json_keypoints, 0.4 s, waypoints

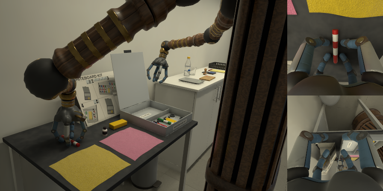R 692 -592 185, 2 41 -91, -68 68 29, 69, tips 0 -44 179, 45 0 179, 0 44 179, -44 0 178. L 632 239 18, 0 0 -100, -71 70 0, 56, tips 0 38 178, 37 0 179, 0 -38 179, -38 0 178. Base. Camera -205 799 560, 56 -78 -30, -80 -60 6
{"right": {"points": [690.4, -640.8, 294.2, 722.6, -622.0, 171.8, 662.2, -561.9, 197.4], "thumb": [0.0, -44.3, 179.2], "index": [44.7, 0.2, 178.9], "middle": [0.3, 44.3, 178.7], "ring": [-44.4, 0.2, 178.5]}, "left": {"points": [631.7, 239.5, 137.7, 604.6, 265.8, 17.6, 658.8, 212.3, 17.9], "thumb": [0.0, 37.9, 178.4], "index": [37.3, -0.4, 178.6], "middle": [0.0, -37.8, 178.6], "ring": [-37.7, -0.3, 178.4]}, "base": [0.0, 0.0, 0.000]}

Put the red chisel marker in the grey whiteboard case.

{"right": {"points": [691.4, -640.6, 293.8, 723.6, -621.8, 171.3, 663.2, -561.7, 197.0], "thumb": [0.0, -44.4, 179.2], "index": [44.3, 0.4, 178.9], "middle": [0.4, 44.4, 178.6], "ring": [-44.5, 0.2, 178.4]}, "left": {"points": [631.0, 239.2, 134.0, 614.9, 254.7, 14.0, 646.9, 223.1, 14.0], "thumb": [0.0, 20.3, 178.6], "index": [21.3, 0.0, 178.9], "middle": [-0.2, -21.0, 179.0], "ring": [-20.6, -0.2, 178.7]}}
